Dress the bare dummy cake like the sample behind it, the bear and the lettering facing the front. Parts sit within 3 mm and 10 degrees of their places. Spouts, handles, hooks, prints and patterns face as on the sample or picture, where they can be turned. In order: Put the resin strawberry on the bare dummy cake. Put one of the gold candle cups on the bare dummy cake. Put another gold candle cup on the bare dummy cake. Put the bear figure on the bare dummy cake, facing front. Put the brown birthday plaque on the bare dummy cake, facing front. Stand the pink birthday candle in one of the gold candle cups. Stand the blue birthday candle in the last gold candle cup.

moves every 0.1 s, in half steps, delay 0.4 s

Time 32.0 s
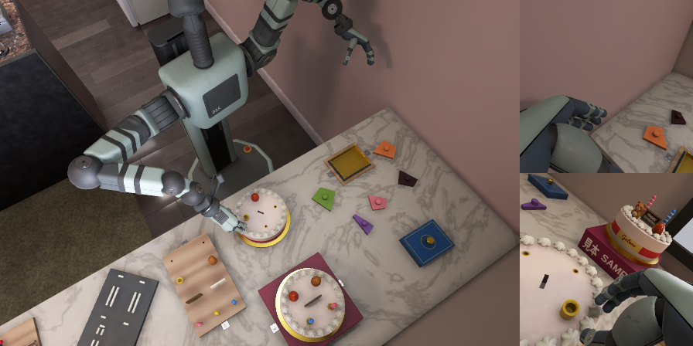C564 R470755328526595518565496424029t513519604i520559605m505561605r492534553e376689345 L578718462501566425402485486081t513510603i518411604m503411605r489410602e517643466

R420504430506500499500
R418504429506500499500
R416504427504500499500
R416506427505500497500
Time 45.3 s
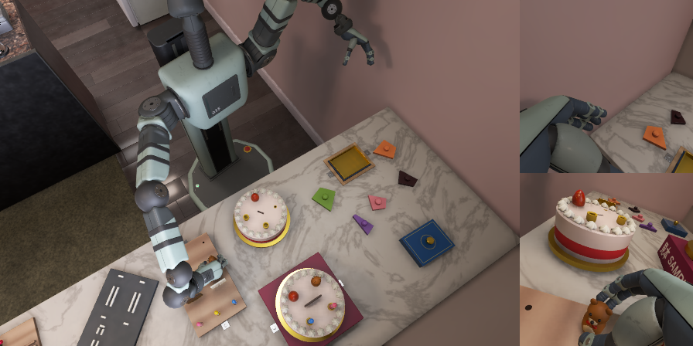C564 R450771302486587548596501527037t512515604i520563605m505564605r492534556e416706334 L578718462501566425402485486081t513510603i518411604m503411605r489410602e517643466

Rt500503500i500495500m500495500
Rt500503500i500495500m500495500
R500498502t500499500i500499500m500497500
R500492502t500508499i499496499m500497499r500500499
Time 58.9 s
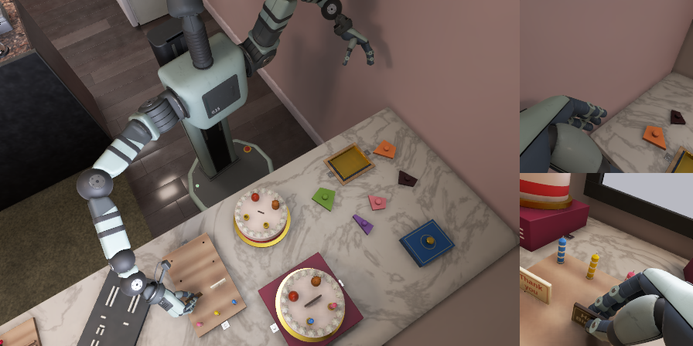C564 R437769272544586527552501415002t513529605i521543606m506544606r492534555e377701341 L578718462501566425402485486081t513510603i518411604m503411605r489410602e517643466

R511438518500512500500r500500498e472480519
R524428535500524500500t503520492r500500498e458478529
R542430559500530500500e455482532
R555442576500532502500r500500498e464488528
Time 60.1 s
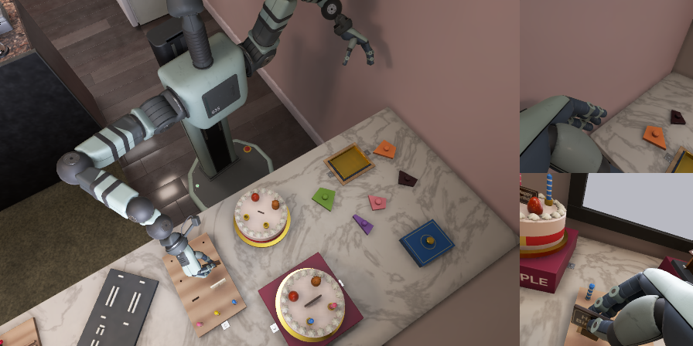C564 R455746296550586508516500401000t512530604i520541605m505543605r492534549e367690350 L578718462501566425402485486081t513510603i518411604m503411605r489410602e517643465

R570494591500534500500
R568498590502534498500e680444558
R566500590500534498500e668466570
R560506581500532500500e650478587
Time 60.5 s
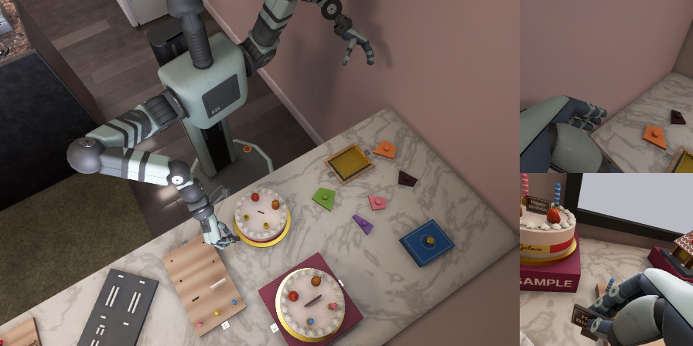C564 R469743315550587495492499400000t512530604i520541605m505543605r492535547e389670349 L578718462501566425402485486081t513510603i518411604m503411605r489410602e517643465

R541518554500526500500e612494574
R517526528500520498500e572506548
R503520507e537508521
R496508499e513504507
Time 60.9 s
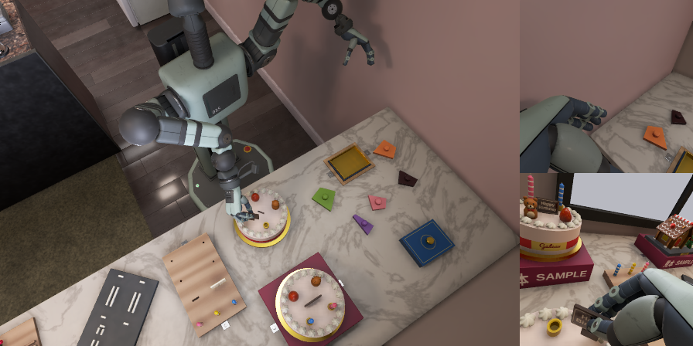C564 R484743333547587483469499405000t512530604i520541605m505543605r492536547e426657361 L578718462501566425402485486081t513510603i518411604m503411605r489410602e517643465

R496502499500500500500e502502500
hold
hold
R496502499502502498500
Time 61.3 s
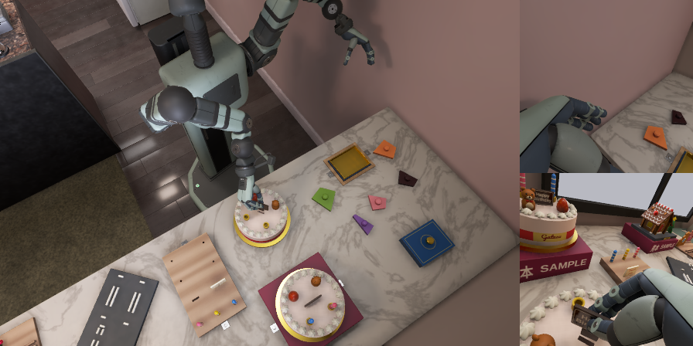C564 R490747341544587476455498411000t512530604i520541605m505543605r492536547e443656372 L578718462501566425402485486081t513510603i518411604m503411605r489410602e517643465

R494508499503504496500
R494510497503504494500
R496510499503504494500
R496510499503504494500
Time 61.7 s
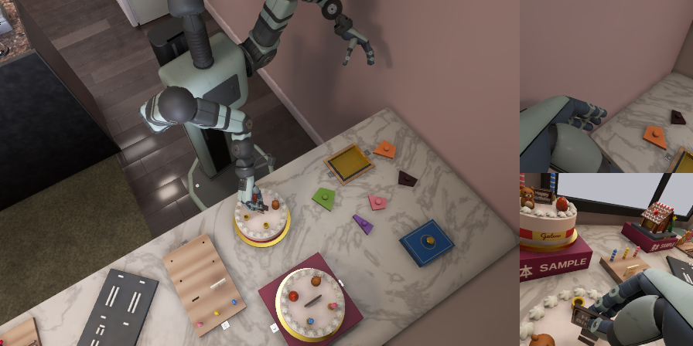C564 R490748341544587476455498411000t512530604i520541605m505543605r492536547e443656372 L578718462501566425402485486081t513510603i518411604m503411605r489410602e517643466

R496510499503502496500
R496510499
R496510499
R496510501
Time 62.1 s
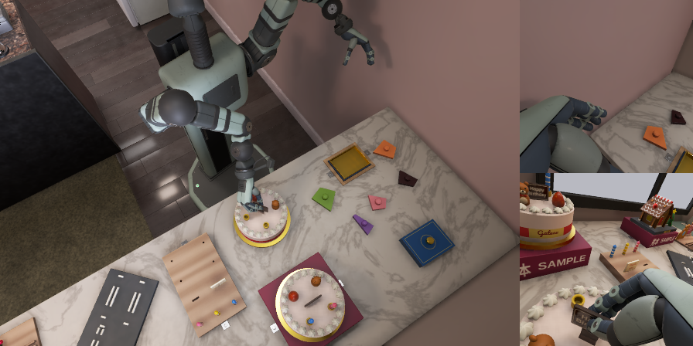C564 R489750340546586477452502412000t512530604i520541605m505543605r492536547e443657371 L578718462501566425402485486081t513510603i518411604m503411605r489410602e517643465

R498510502500500498500
R498510502
R498512500
R496514499
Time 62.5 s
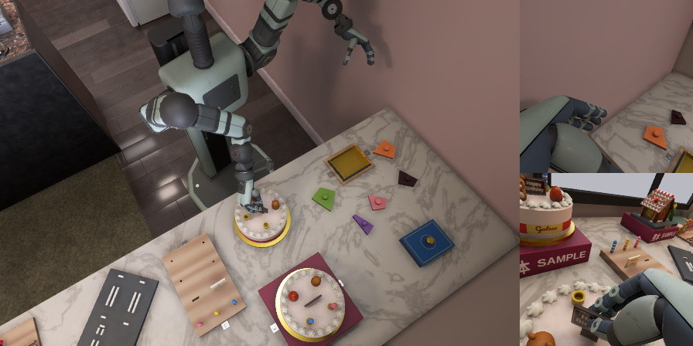C564 R489752340547586478452504413000t512530604i520541605m505543605r492536547e444659369 L578718462501566425402485486081t513510603i518411604m503411605r489410602e517643466

R498514500
R498514502
R498514502
R498514502i496489495
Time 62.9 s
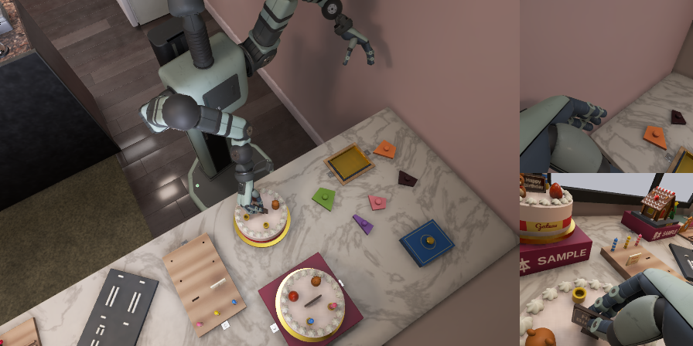C564 R489754340548585478452504413000t512530604i520542605m505543605r492536547e445660369 L578718462501566425402485486081t513510603i518411604m503411605r489410602e517643466

R498514500
R498516502
R498500500500500500500
hold
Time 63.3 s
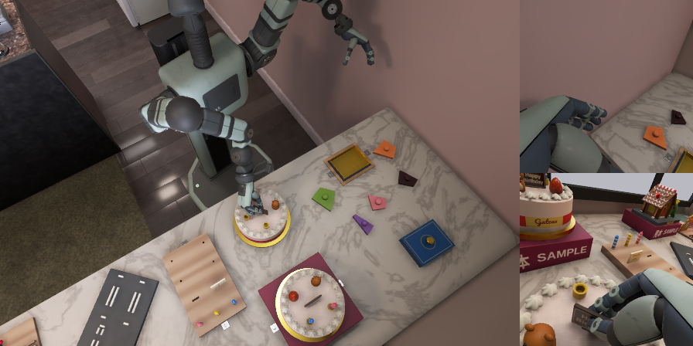C564 R489756340548585478452504413000t513530604i520542605m505543605r492536547e447661369 L578718462501566425402485486081t513510603i518411604m503411605r489410602e517643465

hold
hold
hold
R498502502
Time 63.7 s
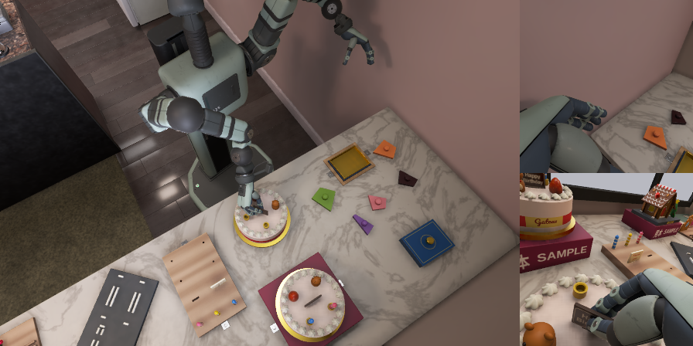C564 R489756340548585477452504413000t513531604i518542605m505543605r492536547e447662368 L578718462501566425402485486081t513510603i518411604m503411605r489410602e517643465

R498502502502500502500t503517494i499490496m500493497
R498500502t501507498i500496499m500497499
Rt500499500i499500500m499500500
R498500502i498500500m500500499
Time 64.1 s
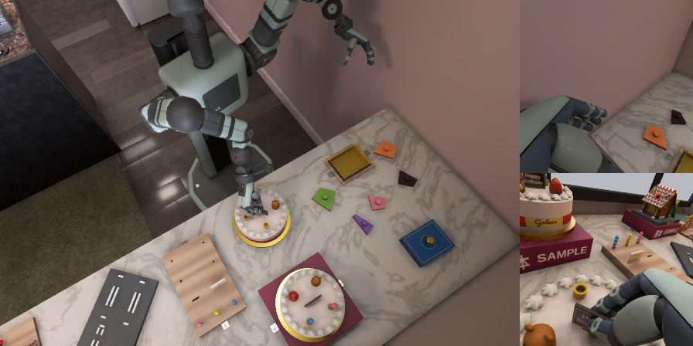C564 R489756340548585477452504413000t512531604i518542605m505543605r492536547e447661369 L578718462501566425402485486081t513510603i518411604m503411605r489410602e517643465

Rt500499500i499501500m500501500
Ri500502500m500501500
R498498502t500498500i500505501m500503500
R496488501t500494500i500510500m500507500r500499502
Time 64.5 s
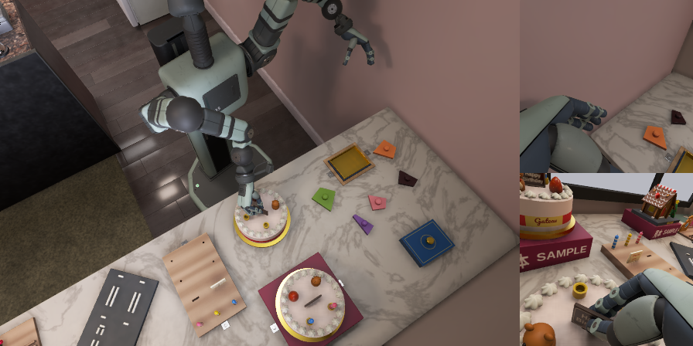C564 R489756340547585478452504413002t512529604i519543606m505544605r492536547e447661369 L578718462501566425402485486081t513510603i518411604m503411605r489410602e517643465

R493472503t500490500i501518498m500511500r500499504
R487452504t500492500i500510498m500510500r500499505
R482438501500500498500t500496500i501508499r500499505
R462454476499500496500t500501500r500499504
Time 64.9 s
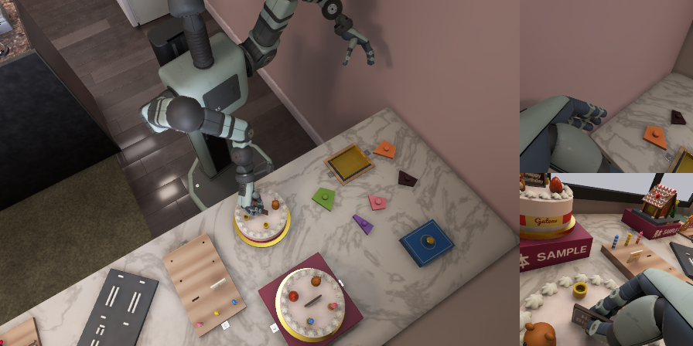C564 R489756340547585478452504413005t512527604i518544606m505546605r492536547e447661369 L578718462501566425402485486081t513510603i518411604m503411605r489410602e517643465

R439482444497500493500r500499504
R425500423495500493500
R422504418495500493500e413518443
R425504421493500493500e405524443
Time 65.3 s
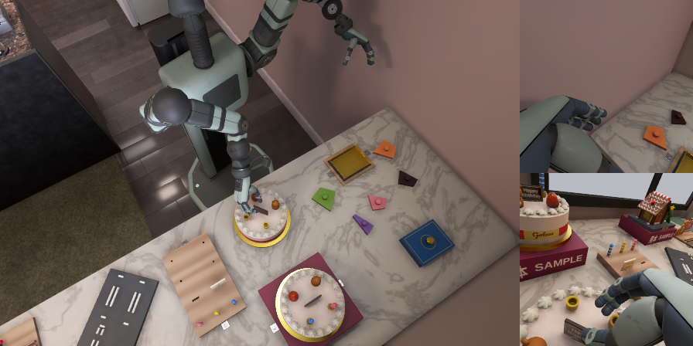C564 R487746340548585478452504413025t512519604i519557605m505557605r492534552e440655371 L578718462501566425402485486081t513510603i518411604m503411605r489410602e517643466

R425506423493502493500e396532448
R427506423493502493500e388538456
R427506421495500493500e380546467
R428508419495500493500e377556475
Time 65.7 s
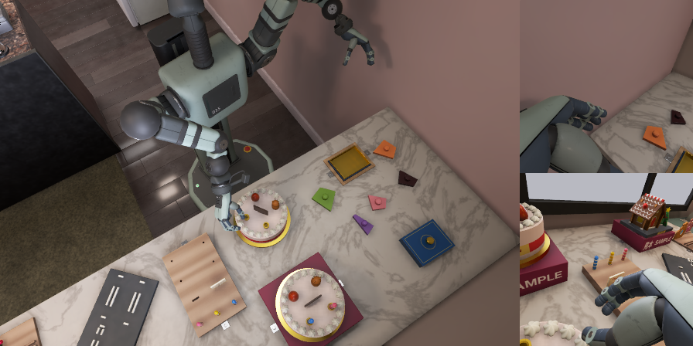C564 R472745324552582475452504412024t512521605i519558605m505557605r492534555e423655361 L578718462501566425402485486081t513510603i518411604m503411605r489410602e517643465

R430508418493500493500
R432510418493500493500
R436512419495500493500
R438514417495500493500
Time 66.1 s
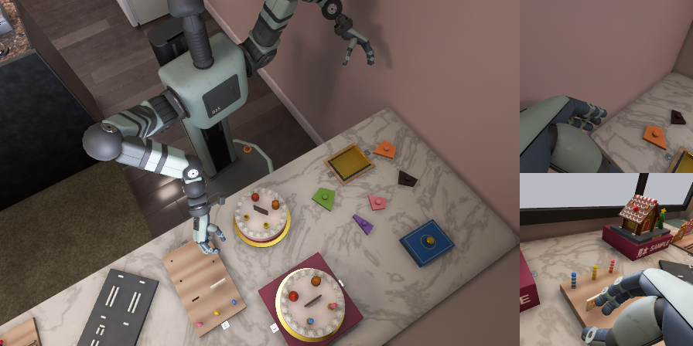C564 R457747307556578472452503412024t512521605i519558605m505557605r492534555e399663352 L578718462501566425402485486081t513510603i518411604m503411605r489410602e517643466

R441516416493500493500
R445522412493500493500
R454526412495500493500
R472536413495502493500
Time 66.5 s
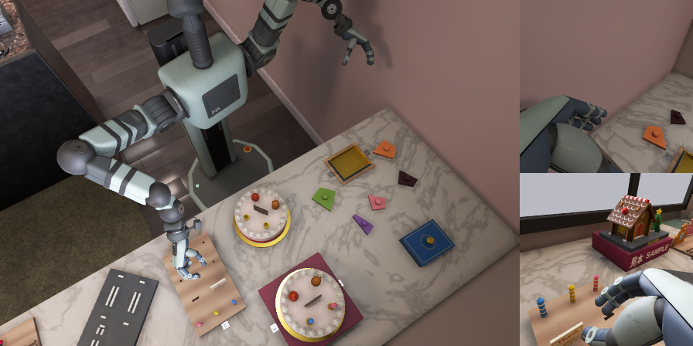C564 R443749289561573469452503412024t512521605i519558605m505557605r492534556e375678351 L578718462501566425402485486081t513510603i518411604m503411605r489410602e517643466

R493546417493502493500
R520552435
R545550456496500497500
R550540475
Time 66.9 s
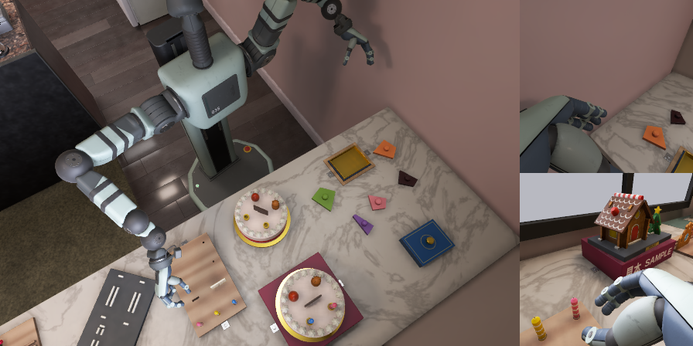C564 R433754269565568466452502412024t512521605i519558605m505557605r492534556e366690350 L578718462501566425402485486081t513510603i518411604m503411605r489410602e517643466

R537530487
R519514495
R506504501
hold
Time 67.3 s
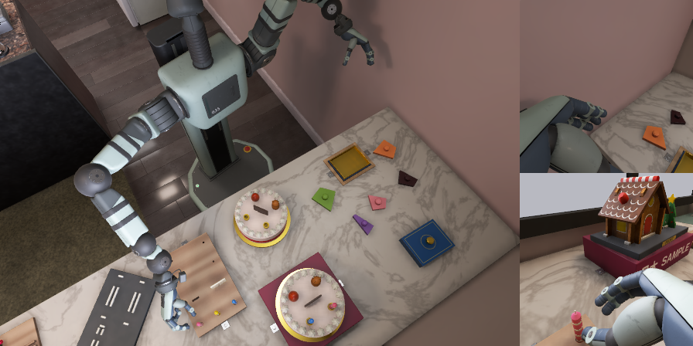C564 R438765256567566465452502412024t512521605i519558605m505557605r492534556e379694342 L578718462501566425402485486081t513510603i518411604m503411605r489410602e517643465

hold
R504498501t500501500
R506498499t500505500i501497500m500496500
hold
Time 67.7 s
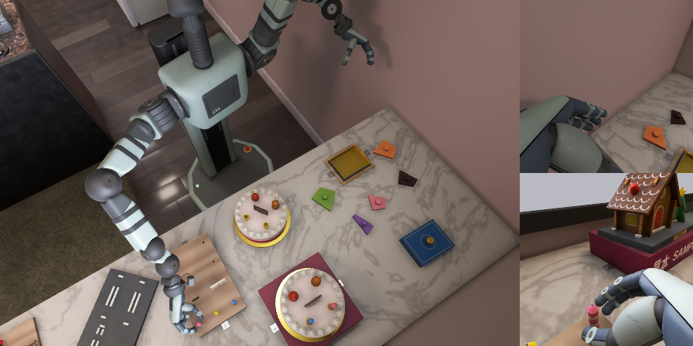C564 R442768255567565464452502412024t512521605i519558605m505557605r492534556e386695339 L578718462501566425402485486081t513510603i518411604m503411605r489410602e517643466

Rt500505500i500496500m500496500
Rt500505500i500496500m500496500
Rt500505500i500496500m500496500
Rt500505500i500496500m500496500
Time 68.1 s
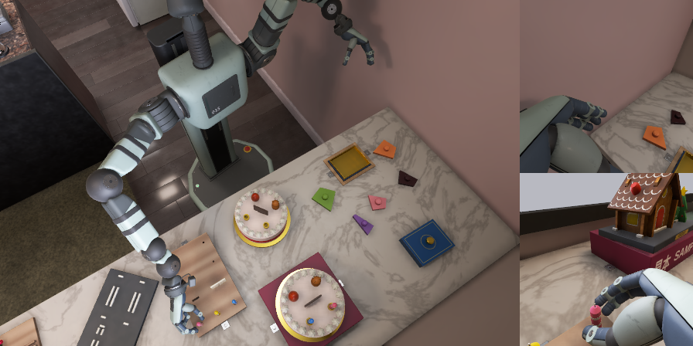C564 R443768254567565464452502412020t512523605i520557605m505556605r492534556e387696338 L578718462501566425402485486081t513510603i518411604m503411605r489410602e517643466

Rt500505500i500496500m500496500
R500492502t500500499i500496500m501500500
R500482502t500502499i499500500m500499500
R499468504t501509497i499498499m500497498r500500499
